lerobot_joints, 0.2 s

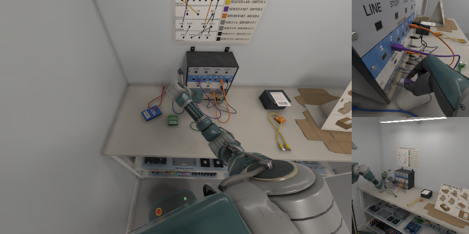R joints 27 21 -19 90 -24 -109 127, 581 -341 83, 49 -26 -83, -42 -91 4, 2, tips 14 34 125, 17 57 126, 7 45 63, -10 43 56, -22 42 51. Torso joints 722. Base. Camera 120 -30 633, 53 -21 -82, -37 -93 0
{"j1.pos": 27.1, "j2.pos": 21.2, "j3.pos": -19.4, "j4.pos": 90.4, "j5.pos": -24.3, "j6.pos": -108.8, "j7.pos": 126.6, "grip.pos": 2, "thumb_x.pos": 14.3, "thumb_y.pos": 34.1, "thumb_z.pos": 124.9, "index_x.pos": 16.5, "index_y.pos": 56.7, "index_z.pos": 126.5, "middle_x.pos": 6.7, "middle_y.pos": 45.2, "middle_z.pos": 62.8, "ring_x.pos": -9.8, "ring_y.pos": 43.2, "ring_z.pos": 56.0, "little_x.pos": -21.8, "little_y.pos": 42.1, "little_z.pos": 50.8, "t1.pos": 722.1, "forward.pos": 0.0, "left.pos": 0.0, "turn_left.pos": 0.0}

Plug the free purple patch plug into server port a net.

{"j1.pos": 27.1, "j2.pos": 21.3, "j3.pos": -19.5, "j4.pos": 90.4, "j5.pos": -24.3, "j6.pos": -108.8, "j7.pos": 126.7, "grip.pos": 0, "thumb_x.pos": 16.8, "thumb_y.pos": 53.4, "thumb_z.pos": 118.7, "index_x.pos": 19.4, "index_y.pos": 37.9, "index_z.pos": 119.5, "middle_x.pos": 6.7, "middle_y.pos": 45.2, "middle_z.pos": 62.8, "ring_x.pos": -10.2, "ring_y.pos": 43.2, "ring_z.pos": 55.2, "little_x.pos": -22.2, "little_y.pos": 42.0, "little_z.pos": 51.2, "t1.pos": 722.1, "forward.pos": 0.1, "left.pos": 0.0, "turn_left.pos": 0.0}
